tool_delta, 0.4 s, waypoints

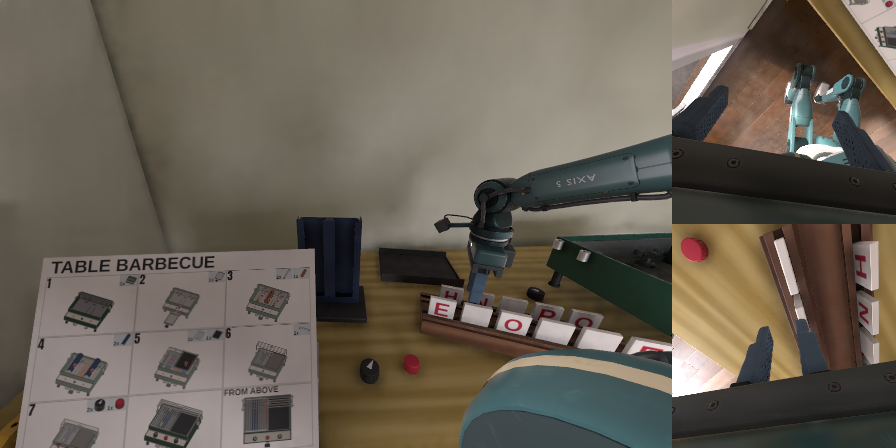R 294 311 394, 0 100 -1, 41 1 91, 26. L -395 106 -20, -1 100 0, 83 1 56, 110. Base. Head -34 22. Camera 1215, 0 37 93, 100 0 0

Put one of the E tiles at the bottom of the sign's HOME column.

R499499500500500500500 L499500500500500500500 B540493513
